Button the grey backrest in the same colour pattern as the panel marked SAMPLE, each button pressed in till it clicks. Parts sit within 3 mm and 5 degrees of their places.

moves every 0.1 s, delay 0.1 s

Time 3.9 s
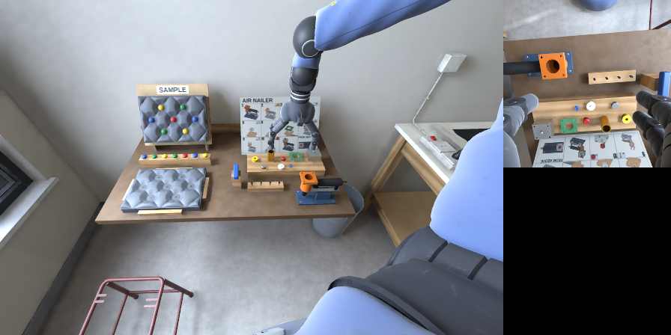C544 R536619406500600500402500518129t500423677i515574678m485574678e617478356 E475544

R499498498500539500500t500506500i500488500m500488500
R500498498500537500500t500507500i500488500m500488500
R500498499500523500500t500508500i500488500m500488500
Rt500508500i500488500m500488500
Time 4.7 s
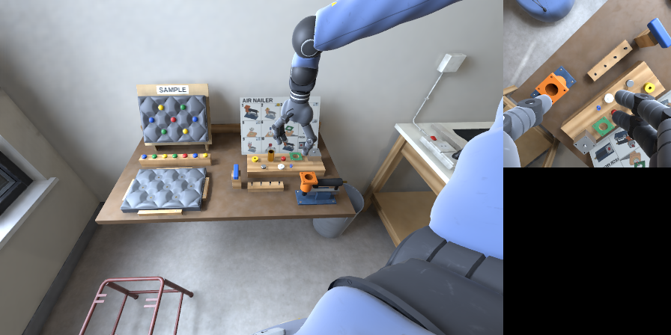C544 R536619406500600500427500569080t500442677i515544674m485544674e619481357 E475544

R499498498t500510499i500489488m500489488
R499497497t500512491i500490494m500490494
Rt500512486i500496498m500496498
Rt500511484i500495499m500495499
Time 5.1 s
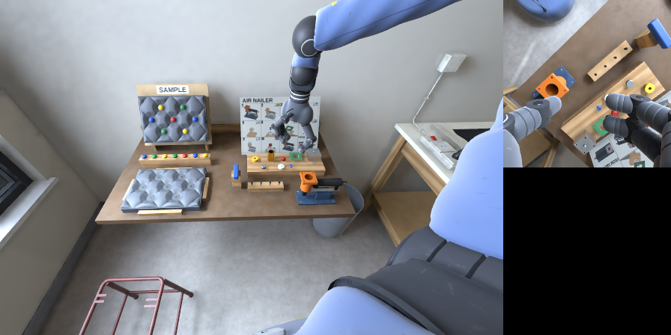C544 R536619406500600500427500569051t500456672i515530661m485530661e619481357 E475544

Rt500510490
Rt500508495
Rt500507499i500499500m500499500
Rt500496504i500498500m500498500 B501500504
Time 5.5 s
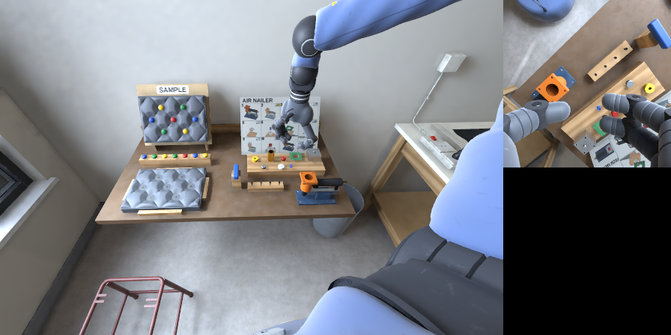C544 R536619406500600500427500568035t500469658i515527660m485527660e619481357 E475544

Rt500497502i500499500m500499500 B503499512
Rt500503499 B505498523
Ri500501500m500501500 B507497535
B509496546
